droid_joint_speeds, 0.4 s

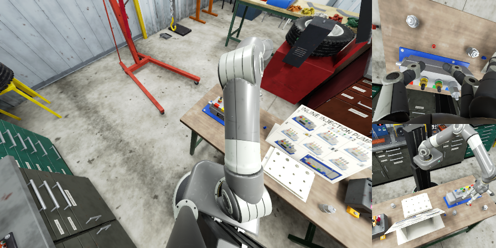R joints -34 47 -47 81 12 79 59, 687 50 193, -1 -1 -100, -16 -99 1, 42, tips 0 -34 176, 30 125 157, 0 32 178, -30 125 157. Torso joints 818. Base. Camera 2 180 820, 46 17 -87, 35 -94 0

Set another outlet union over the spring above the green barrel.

[0.31, 0.49, 0.32, -0.86, -0.10, 0.22, -0.41, 0.72, 0.000, 0.000, 0.000, 0.000, 0.000, 0.000, 0.000, 0.000, 0.000, 0.000, 0.000, 0.000, 0.000, 0.000, 0.000, 0.000]
